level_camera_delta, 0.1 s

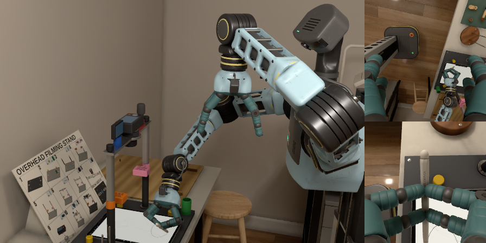R -43 741 1234, -18 78 -60, -96 -1 27, 0, tips 19 -7 108, 19 7 108, -19 7 108, -19 -7 107. L 120 308 976, 0 100 0, -100 0 8, 112, tips 19 66 131, 19 -66 131, -19 -66 131, -19 66 131. Base. Camera 820, 1 29 96, 100 -4 0

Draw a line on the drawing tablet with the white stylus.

R508501532499500500500t500517481i500477470m500477471r500523470 L500500500 B500500500
